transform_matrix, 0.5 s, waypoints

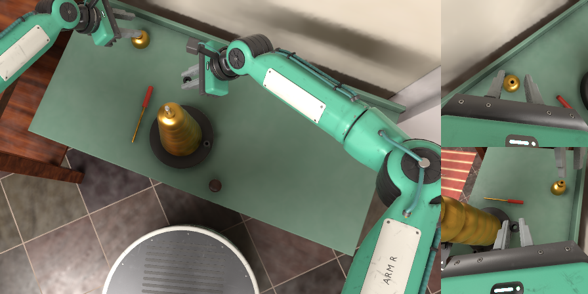R 651 -2 159, -7 64 -77, 99 10 0, 18. L 802 159 96, 29 -58 -76, -90 -45 0, 38. Base. Camera 368 -99 1081, 14 1 -99, 9 -100 1
right matrix: -0.079 0.995 -0.068 0.651 0.765 0.104 0.636 -0.002 0.640 -0.002 -0.769 0.159; gripper: 0.018
left matrix: 0.338 -0.895 0.290 0.802 -0.684 -0.446 -0.577 0.159 0.646 -0.004 -0.763 0.096; gripper: 0.038
base: 0.000 0.000 0.000

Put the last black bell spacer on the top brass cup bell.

right matrix: -0.080 0.994 -0.073 0.597 0.763 0.108 0.637 0.006 0.641 -0.005 -0.768 0.341; gripper: 0.000
left matrix: 0.338 -0.895 0.291 0.802 -0.685 -0.446 -0.577 0.159 0.646 -0.004 -0.764 0.096
